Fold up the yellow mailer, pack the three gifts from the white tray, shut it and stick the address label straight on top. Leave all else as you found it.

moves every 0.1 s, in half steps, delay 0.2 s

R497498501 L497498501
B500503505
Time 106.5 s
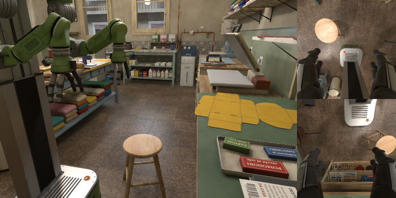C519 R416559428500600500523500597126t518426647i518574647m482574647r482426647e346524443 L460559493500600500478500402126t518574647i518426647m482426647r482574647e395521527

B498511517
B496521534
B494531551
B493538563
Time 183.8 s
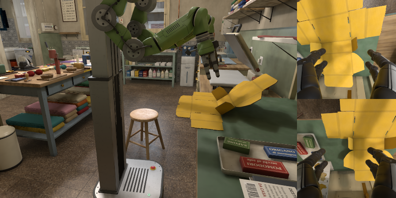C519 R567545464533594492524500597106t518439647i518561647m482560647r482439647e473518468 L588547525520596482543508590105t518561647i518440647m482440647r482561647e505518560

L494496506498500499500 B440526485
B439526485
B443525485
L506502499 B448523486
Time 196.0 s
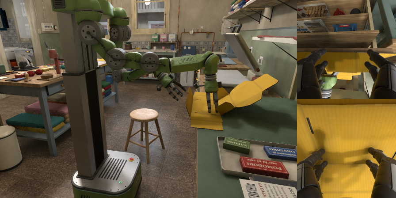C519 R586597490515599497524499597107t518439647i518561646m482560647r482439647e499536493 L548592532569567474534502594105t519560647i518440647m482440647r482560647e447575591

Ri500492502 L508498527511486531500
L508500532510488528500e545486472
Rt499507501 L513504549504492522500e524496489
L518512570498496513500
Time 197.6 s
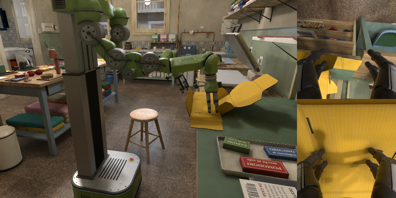C519 R586597490515599497524499597107t518439646i518561646m482560647r482439647e499536493 L561592561546586479523511597106t519561647i518439647m482439647r482560647e463570587

Ri500490503 L504500498
Ri500490502 L515496496
L525492495
L529492493
L531492494
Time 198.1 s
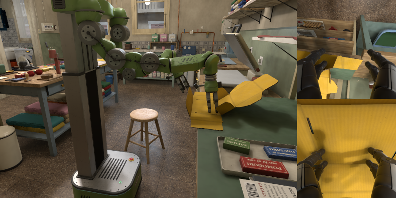C519 R585597490515599497524499597107t518439647i518561647m482560647r482439647e499536493 L563591561547586479523511597106t519561647i518439647m482439647r482560647e465569586

L534494492
Rt500509502 L540496491
L541498489
Ri500490502 L539498488m500501500
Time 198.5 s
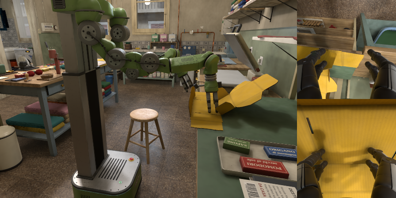C519 R585597490515599497524499597107t518439647i518561647m482560647r482439647e499536493 L569589560546586479524511597106t519561647i518439647m482439647r482560647e472567585

Rt500509501 L533498483
L526498479
L523500477
L521498476
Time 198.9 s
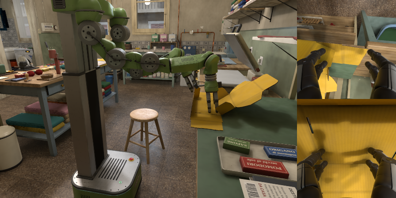C519 R586597490515599497524499597107t519439647i518561646m482560647r482439647e499536493 L576589557546586479524511597106t519561647i518439647m482440647r482560647e478566584

Ri500489502 L520492470m500499500
Rt499509502 L522486464m500497500
L523482462
Rt499510502 L518484462m500496500
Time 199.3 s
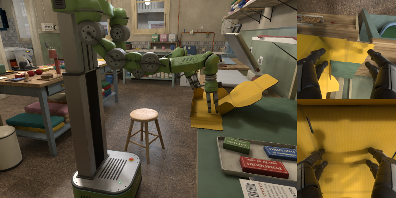C519 R586597490515599497524499597107t519439646i518561646m482560647r482439647e499536493 L580587551546586479524511597106t519561647i518439647m482441647r482560647e483563581

L510488463
L503490463m500499500
Ri500489503 L499492466
L496496466i500495498
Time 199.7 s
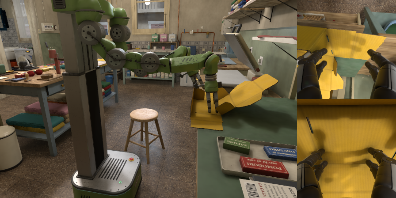C519 R586597490515599497524500597107t519438647i518561646m482560647r482439647e499536493 L582584544546586479524511597102t519561647i518443648m482438647r482560647e486561578

L492500473i500495498m500501499
Rt499510501 L486502478
Rt499510501 L481502482
L484502487
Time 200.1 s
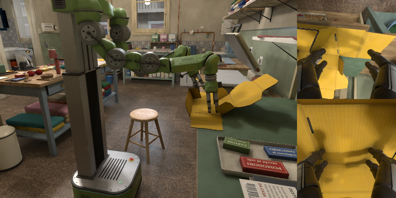C519 R586597490515599497524500597107t519439647i518562646m482560647r482439647e499536493 L580584538547586479523511597106t519561647i518439646m482439646r482560647e485561576

Ri500488503 L499502509
L513504535
Ri500487503 L518502548i500499500
Ri500487502 L514504550i500500501
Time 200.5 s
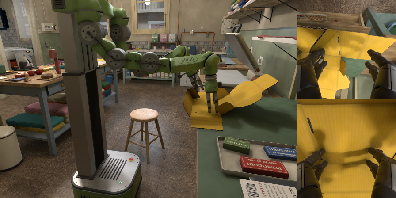C519 R585597490515599497524499597107t518440646i518562647m482560647r482439647e499536493 L579584540547586479523511597108t519561647i518437646m482439646r482560647e484561577

Rt499510502 L493510553
Rt499510502i500486502 L472516556i500501501
L461518558i500502500
L465518553
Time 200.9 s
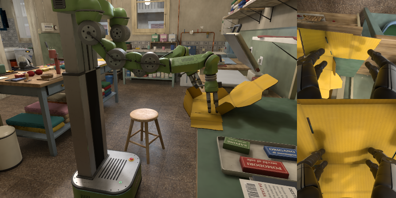C519 R586597490515599497524499597107t518439646i518561646m482560647r482439647e499536493 L578585551547586479524511597108t519561647i518437647m482439646r482560647e481563581

L479512532
L493506510
L501502498
hold
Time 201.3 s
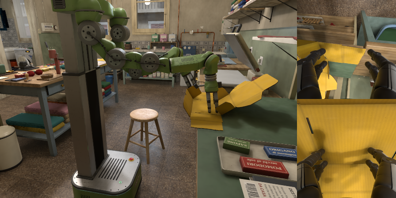C519 R586597490515599497525499597107t518438646i518561646m482560647r482439647e499536493 L573587559547586479524511597106t519561647i518439646m482439646r482560647e475566585

Rt499511502 L503492495503500502500
Rt499512502 L507462490509500508500
L509430482516502513500
L511412476519504515500
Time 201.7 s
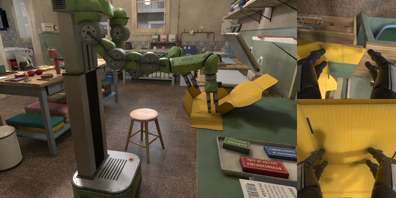C519 R586597490515599497525499597107t518438646i518561646m482560647r482439647e499536493 L573586558546587480523510597106t519561647i518439646m482439646r482560647e476565584

R492526497 L514418471518504517500
R489490488498498496500i500486503 L526448450512502515500e566444462
R487448477497498493500e476516493 L538478429507500512500
R488410471497500491500t501503501 L543494418503500509500
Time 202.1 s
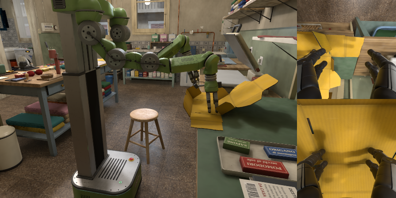C519 R585596490515599496524500597095t517445648i518556648m482560647r482439647e498537493 L576569552535593491525500597106t519561647i518439646m482439646r482560647e491550577

R486390471497500491500t501492499i500507499 L539492416502500508500
R482390473498500492500t501490498i500511498 L537492416500500507500
R478400471498500492500i500511498 L538494417501500506500
R456438466497500493500 L543496418501500506500
